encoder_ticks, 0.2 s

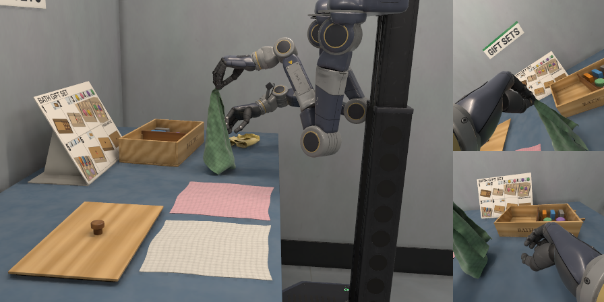R joints 23 -25 -1 116 54 -52 -14, 398 -153 105, 31 65 -69, 95 -27 18, 18, tips 15 33 123, 21 65 125, 4 67 125, -12 65 122, -28 68 109. L joints -20 9 -24 133 -36 -82 32, 429 42 292, 53 -10 -84, -85 -1 -53, 0, tips 14 -43 124, 22 -48 125, 6 -50 125, -13 -47 122, -28 -49 109. Torso joints 636. Base. Camera 262 1563 475, 9 -96 -26, -100 -10 2
2306,1764,2040,3366,2663,1460,1888,18,15,33,123,21,65,125,4,67,125,-12,65,122,-28,68,109,1816,2156,1771,3559,1641,1114,2411,0,14,-43,124,22,-48,125,6,-50,125,-13,-47,122,-28,-49,109,636,0,0,2048

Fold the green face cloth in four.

2312,1674,1987,3373,2705,1605,1875,18,15,34,123,21,64,125,4,65,124,-12,65,122,-28,67,109,1817,2153,1772,3558,1641,1118,2412,0,20,-77,105,18,-29,115,5,-40,120,-13,-47,122,-28,-49,109,637,0,0,2048
